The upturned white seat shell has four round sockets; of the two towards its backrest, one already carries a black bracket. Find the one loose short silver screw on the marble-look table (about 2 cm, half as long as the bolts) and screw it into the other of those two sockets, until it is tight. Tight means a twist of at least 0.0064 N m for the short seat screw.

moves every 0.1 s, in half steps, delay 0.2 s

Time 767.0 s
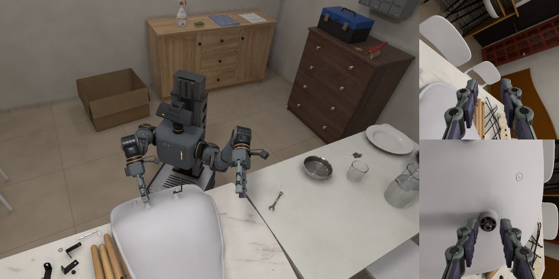C542 R447736421532568434526426438029e420755516 L536688396493525403458412480030e525746484

R500500504459408591500
R499498503457408590500
R500498504457408590500
R499498503457408590500
R499498503458408592500
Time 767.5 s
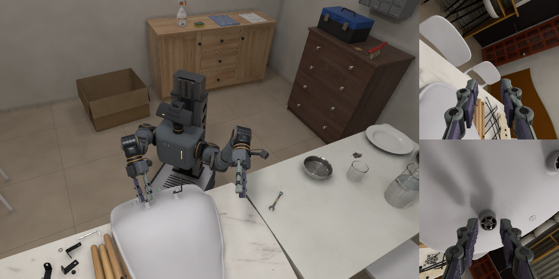C542 R447736421532568434588454495029e420755516 L536688396493525403458412480030e525746484

R499498503458408592500
R498498505458408592500
R498498505457408590500
R499500503459408589500
R499500503459408591500
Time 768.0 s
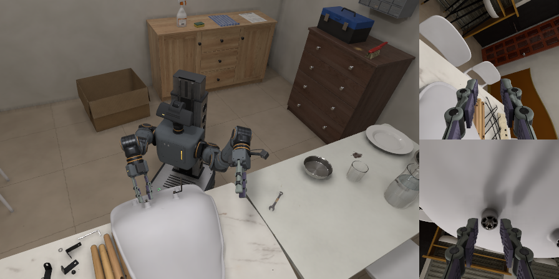C542 R447736421532568434574525562029e420755516 L536688396493525403458412480030e525746484

R499498503458408592500
R500498504457408590500
R499498503457408590500
R499498503457408590500
R499498503457408590500
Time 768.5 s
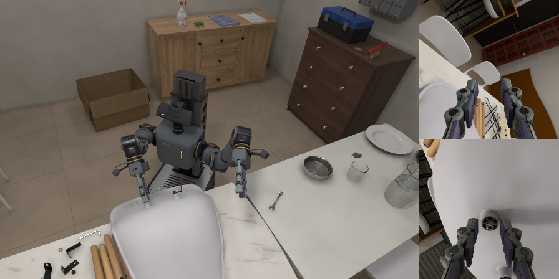C542 R447736421532568434488572569029e420755516 L536688396493525403458412480030e525746484

R497498504457408590500
R497500504458408592500
R499498503459412586500
R500498504471438560500
hold
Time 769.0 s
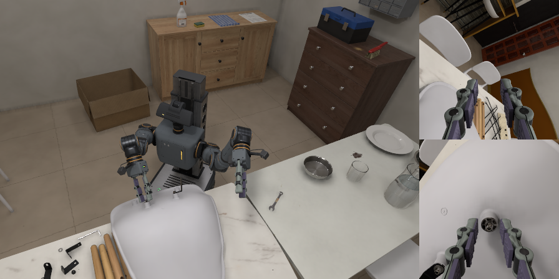C542 R447736421532568434410544502029e420755516 L536688396493525403458412480030e525746484

R499498503495490509500
R499500503
hold
hold
R499498503500500500479
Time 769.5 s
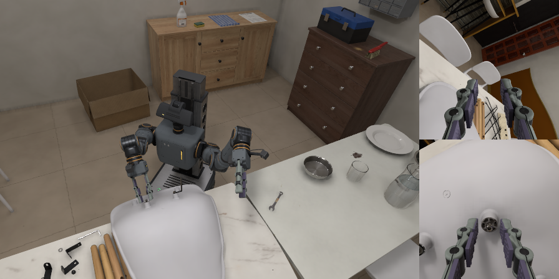C542 R447736421532568434406531486029e420755516 L536688396493525403458412480030e525746484

hold
R498496505
hold
hold
R500498504500500500497
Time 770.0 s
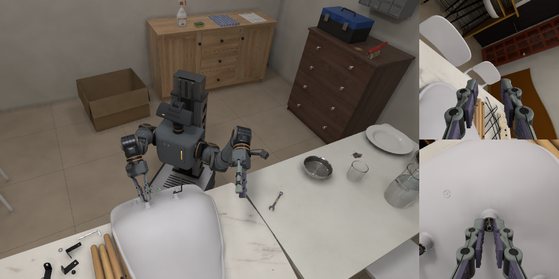C542 R447736421532568434406531486009e420754516 L536688396493525403458412480030e525746484

hold
hold
R500498504502506495500
R499498503514532469500
R499498503527560440500
